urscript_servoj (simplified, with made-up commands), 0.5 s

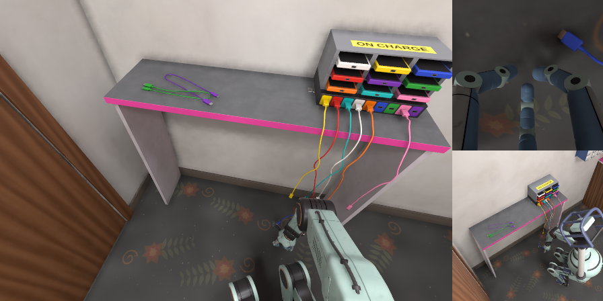R joints 23 105 54 37 12 35, 333 -195 58, -1 3 -100, -7 -100 -3, 20, tips 0 -23 146, 14 8 146, -14 8 147. Torso joints 10. Base. Head -15 50. Camera 99 190 1253, 62 -17 -77, -26 -97 0
servoj([0.4069, 1.8373, 0.9340, 0.6395, 0.2053, 0.6105])
rq_move(218)
set_thumb([0.000, -0.023, 0.146])
set_index([0.014, 0.008, 0.146])
set_middle([-0.014, 0.008, 0.147])
set_torso([0.010])
set_base([0.000, 0.000, 0.0000])
set_head([-0.2633, 0.8734])

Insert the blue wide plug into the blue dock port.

servoj([0.4068, 1.8384, 0.9319, 0.6353, 0.2064, 0.6148])
set_base([0.003, -0.002, 0.0000])
